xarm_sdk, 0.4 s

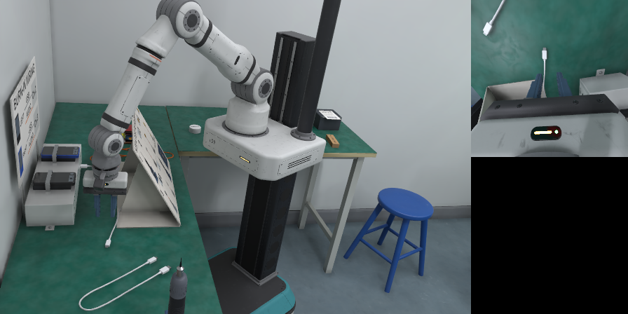R 606 7 93, -1 -3 -100, 81 -59 1, 29. Base. Camera 1150 941 828, -67 -60 -44, -70 70 13
arm.set_servo_cartesian([606.1, 7.4, 93.2, 179.4, 1.7, 54.1])
arm.set_gripper_position(222)
base.move(0.0, 0.0, 0.0)

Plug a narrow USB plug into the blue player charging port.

arm.set_servo_cartesian([612.9, 33.9, 68.2, 180.6, 0.7, 47.1])
